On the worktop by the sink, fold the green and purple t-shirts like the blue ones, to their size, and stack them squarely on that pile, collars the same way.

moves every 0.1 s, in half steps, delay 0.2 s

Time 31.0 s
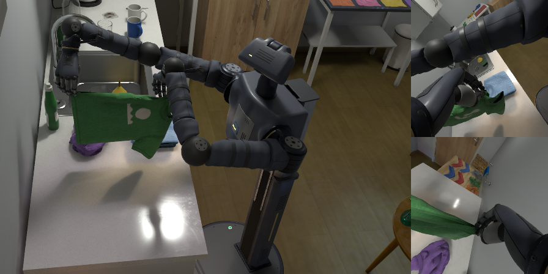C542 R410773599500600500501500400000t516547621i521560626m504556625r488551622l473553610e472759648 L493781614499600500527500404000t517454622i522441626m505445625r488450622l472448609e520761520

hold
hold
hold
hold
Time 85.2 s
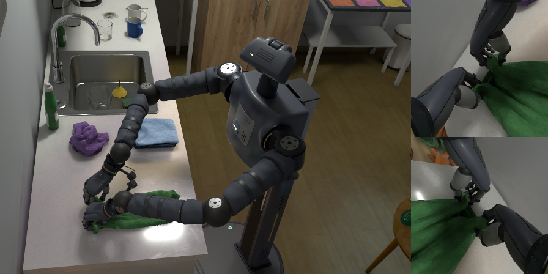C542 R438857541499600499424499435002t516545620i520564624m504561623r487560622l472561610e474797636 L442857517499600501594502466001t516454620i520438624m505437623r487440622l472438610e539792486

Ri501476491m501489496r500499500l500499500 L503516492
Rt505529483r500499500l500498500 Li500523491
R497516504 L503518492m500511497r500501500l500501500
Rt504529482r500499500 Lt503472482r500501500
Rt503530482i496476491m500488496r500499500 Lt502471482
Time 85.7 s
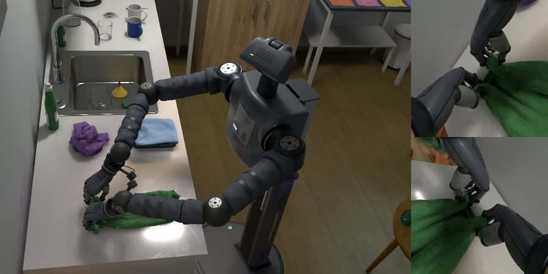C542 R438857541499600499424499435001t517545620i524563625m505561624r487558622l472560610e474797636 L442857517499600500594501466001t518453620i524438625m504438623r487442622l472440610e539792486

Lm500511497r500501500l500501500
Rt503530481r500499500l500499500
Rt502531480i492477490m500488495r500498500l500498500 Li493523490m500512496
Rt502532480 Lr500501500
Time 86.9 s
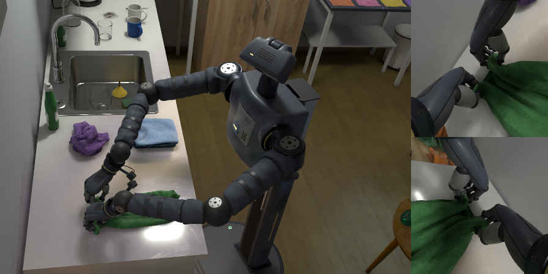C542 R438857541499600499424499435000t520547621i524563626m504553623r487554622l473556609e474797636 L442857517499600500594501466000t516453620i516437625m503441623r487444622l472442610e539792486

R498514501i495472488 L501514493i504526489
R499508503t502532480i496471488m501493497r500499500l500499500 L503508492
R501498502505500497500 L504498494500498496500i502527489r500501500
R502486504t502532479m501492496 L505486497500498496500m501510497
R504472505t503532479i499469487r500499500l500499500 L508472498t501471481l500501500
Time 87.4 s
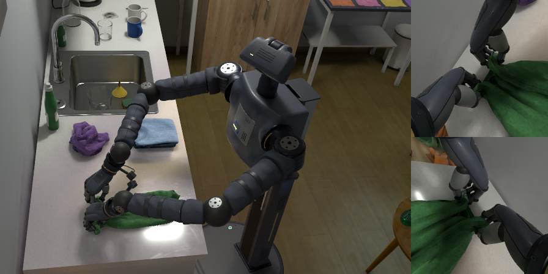C542 R438857541500600499424499435000t520547621i523563626m504553623r487553622l473555610e474797636 L442857516499600500594501466000t520452620i522437626m504441623r487444622l472442609e539792486

R509460505 L509460500t502470481m501509496
R512454503 L512456503m501509496r500501500
R515456504498500501500t502532479 L517456503501500502500
R520460504497500504500 L519458502502500504500i500528488
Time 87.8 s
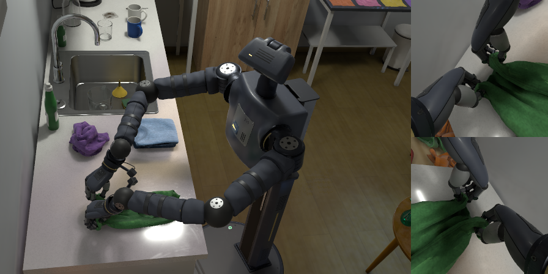C542 R439852542501600501424501435000t520548621i522564627m504552623r487552622l473554610e473795637 L444852516501600500594499467000t519452620i520436626m504443624r487445622l472443609e540788484

R520460504495500504500 L521460503503500505500
R522460505495500504500e494482516 L522460505502500508500e526476476
R525464506495500504500e495480513 L524464504501500506500
R527466505495500504500 L529468504503500505500
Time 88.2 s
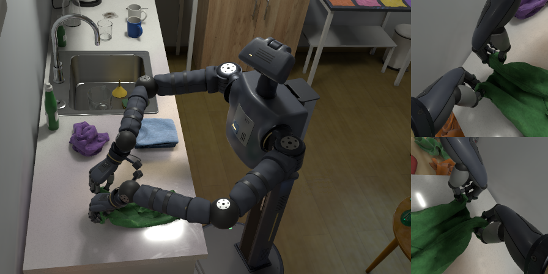C542 R443843542498600499424498435000t520548621i522564627m504552623r487552622l473554610e472791640 L448843517498600501594502467000t519452620i518436626m504442624r487445622l472443609e545784479

R528468507497500504500 L529470504503500505500
R532472507497500504500 L531470505503500505500
R537474507497500504500 L535472508503500505500
R534476506497500504500 L535478508m500510495
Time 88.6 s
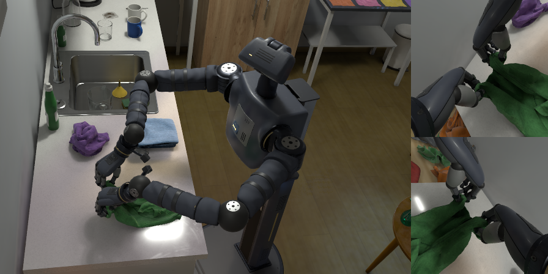C542 R448835544495600495424493436000t520548621i522564627m504552623r487552622l473554610e471788643 L453835518493600503594507467000t519452620i518436626m504442624r487445622l472443609e551780474

R531480505497500504500 L532482507502500504500
R527488505497500504500 L527486505
R520492504 L520490504501500502500
R512496503 L512494501501500502500
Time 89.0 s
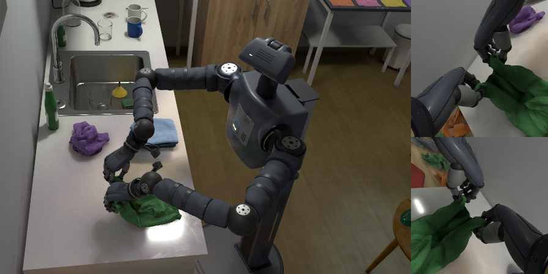C542 R455830545492599493424489436000t520548621i522564627m504552623r487552622l473554610e471787645 L460830519490599504594511467000t518452620i518436626m504443624r487445622l472443609e557778470

hold
L500500500
hold
hold
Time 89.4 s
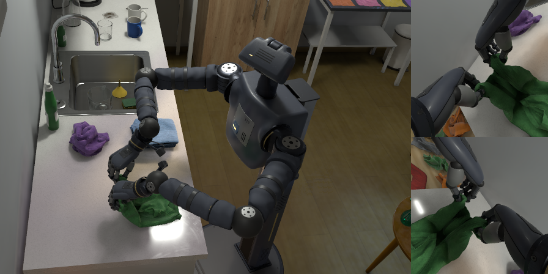C542 R458829545491599492424488436000t520548621i522564627m504552623r487552622l473554610e471787646 L463829519488599504594512467000t518452620i518436626m504443624r487445622l472443609e560778468

hold
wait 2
R508496503499500503500 L507498501501500502500
R516494506497502504500 L516494501502498504500
R524494508494502505500 L528492502503498505500
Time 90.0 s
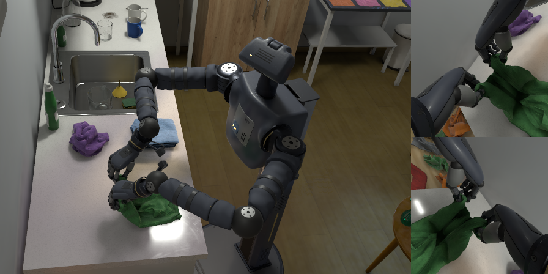C542 R458829545491599492424488436000t520548621i522564627m504552623r487552622l473554610e471787646 L463829519489599504594512467000t518452620i518436626m504443624r487445622l472443609e560778468

R532494511495502507500 L535492503502498508500e536496482
R540494514493504508500 L539494503503498510500
R545496514493504508500e501504506 L545496505503498512500
R545500514494502510500e502508504 L546500504503496512500
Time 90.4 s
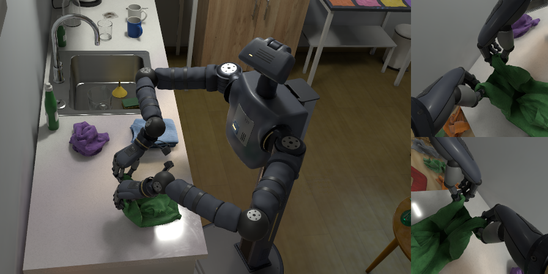C542 R463827547487599489424483437000t520548621i522564627m504552623r487552622l473554610e471788647 L468827520484599506593517468000t518451620i518436626m504443624r487445622l472443609e565778465

R544504512494502510500e502510499 L545504505503496512500l500501500
R544512512493504508500 L543512506504496509500
R541518511495504507500 L543520506504498507500
R539528512495502507500 L540526505503498510500i502529488
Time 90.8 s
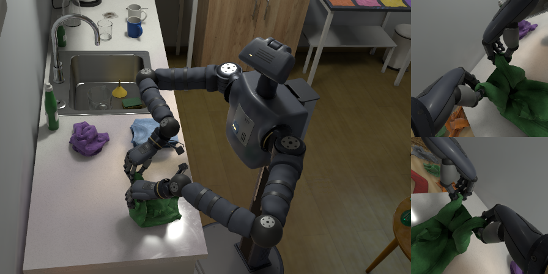C542 R471827549480597485424475440000t520548621i522565627m504552623r487552622l473554610e472790648 L476827521477597507592525471000t518451620i518436626m504442624r487445622l472443609e575780462

R538534510495502509500r500499500 L540530505503498510500
R538534510495502509500 L539534508503498510500
R537534508495502507500 L538536506503498510500
R536534509493502508500e510530488 L536534505503498512500t501471481r500501500
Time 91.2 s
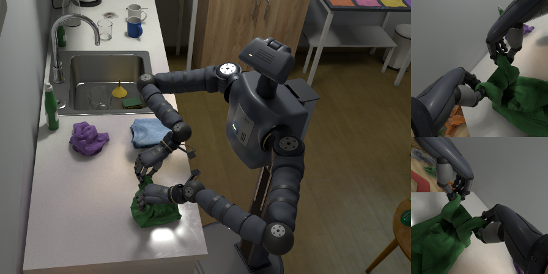C542 R480832551473594480425467443000t520549621i523565627m504552623r487552622l473554610e473796647 L486832522469595509591533473000t520451620i521436626m504443624r487445622l472444609e584786460

R534534510494502510500e510530488 L534534506503498512500
R531536509494502510500e513534489 L532536507503498512500
R530536507494502510500e513536489 L531536505503498510500
R526534507493502508500e514532491 L527532505503498510500
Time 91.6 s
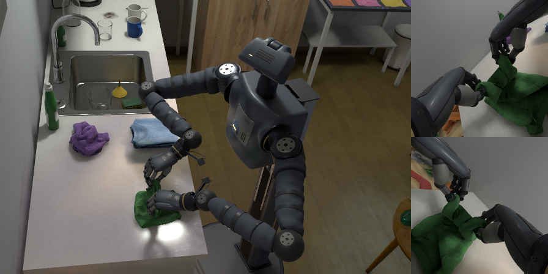C542 R488840553467591476426459446000t520549621i523565627m504552623r487551622l473554610e475803644 L493839524461591511588541475000t521451620i521435626m504443624r487446622l472444609e594793460

R521530507495502507500 L521528503503498510500
R515522504496500506500 L517524503502500508500
R511516504497500504500 L512518501
R505510502 L504508500501500502500
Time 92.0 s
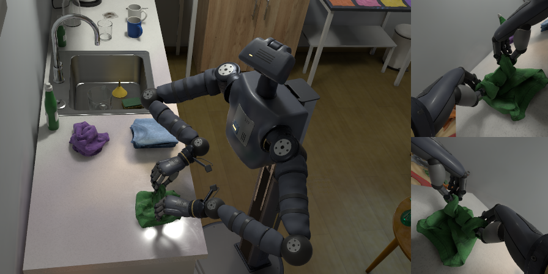C542 R493846554462588472428453449000t520549621i523565627m504552623r487551622l473554610e478810643 L498846525455588512585547477000t521450620i521435626m504443624r487446622l472444609e602800462

hold
hold
L500500500
hold
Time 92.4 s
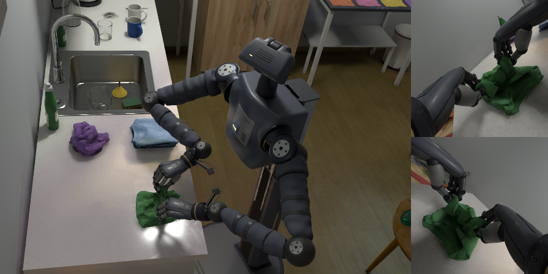C542 R495849555459587471429450450000t520549621i523565627m504552623r487551622l473554610e479812642 L500849525452587513584550478000t521450620i521435626m504443624r487446622l472444609e604802463

hold
R498494501501500502500 L497494499
R496490500499500503500 L497490499501500502500
R495486498 L495486498
R493484499498500501500 L493486499500498504500
R491484500499500503500 L488486499
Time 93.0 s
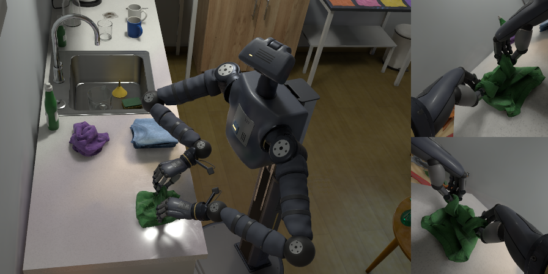C542 R494848555459586471430449450000t520549621i523565627m504552623r487551622l473554610e479811642 L500848525452587513584550478000t521450620i521435626m504443624r487446622l472444609e604801462

R487488500497500504500 L488490499502500504500
R486494498497500504500 L486494498503500505500
R483500497497500504500m501493496e495490504 L484500499501500506500
R485506496497500504500 L484506499500500504500
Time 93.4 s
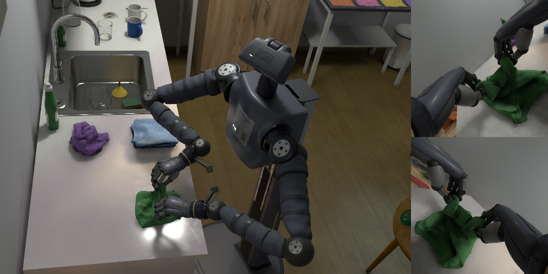C542 R492845554457585470431448451000t520549621i523565627m504552623r487551622l473554610e478810643 L497845525449585513582552479000t521450620i521435626m504443624r487446622l472444609e603801462

R486508498497500504500 L487508500502500504500
R491510500499500503500m500492496 L489508501
R494508501499500503500 L493508499501500502500
R496504500 L496504500499500503500
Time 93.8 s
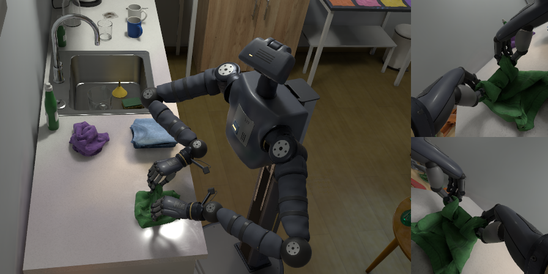C542 R489845553455584468432445452000t521549621i523565627m505552623r487551622l473554610e477809644 L494845524447584514581555479000t521450620i521435626m504443624r487446622l472444609e602804463

hold
Rl500499500
hold
hold
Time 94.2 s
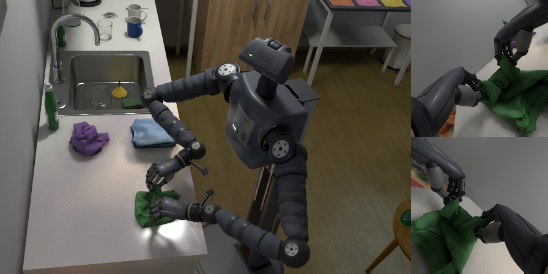C542 R488847553454583468433444452000t521549621i523565627m505552623r487551622l472553610e477809645 L493847524445583514580556479000t521450620i521435626m504443624r487446622l472444609e601806464

R495492498501500497500 L496490500500500496500
R489482496504500494500 L488480499498502492500e474468488
R482470495506498490500 L480470496497502488500e462454485
R476464492509498487500 L475464494495502485500e455444484
R468460489512496483500 L467460496495504480500
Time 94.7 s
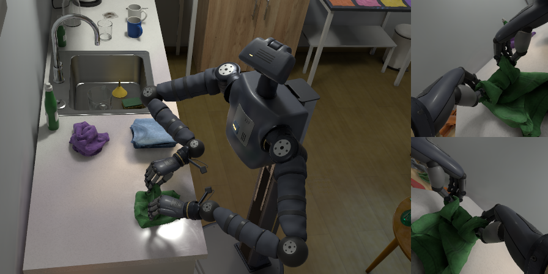C542 R486844553457585469431447451000t521549621i523565627m505552623r487551622l472553609e477808645 L491844524449585514582553478000t521450620i521435626m504443624r487446622l472444609e598803463

R461462488514496482500 L460462495494504478500
R454472489514496482500e486450511 L453472494494504478500
R450482489511498481500e489456510 L450484493494504478500
R445488487511498481500 L446490493494504478500
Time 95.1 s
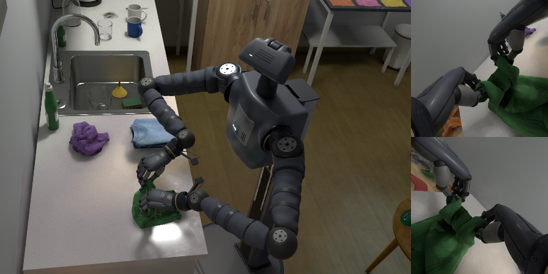C542 R479837551468592476427460445000t521549621i523565627m505552623r487551622l472553609e474799647 L484837523462592511588540474000t521450620i521435626m504443624r487446622l472444609e587790460

R442492486512496483500 L443492492494504478500
R440496487513496485500 L439494490495502480500
R438498488513498485500 L437496490495502480500
R443498488511498486500e496474491 L440500491494502483500m501509496
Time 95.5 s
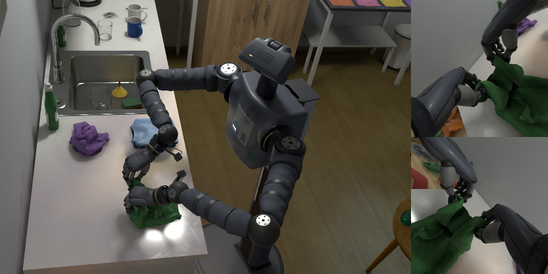C542 R468835548481597484424475440000t521549621i523565627m505551623r487551622l472553609e472791649 L473835521477597508592524470000t521451620i521435626m504444624r487446622l472444609e572779463

R446502489511498486500 L445502491495502485500
R448512490510498488500 L449512491495502485500
R450522489510498488500t501532479 L450522493495502485500t501470480i498530487
R451532491510498488500 L453534494496502487500
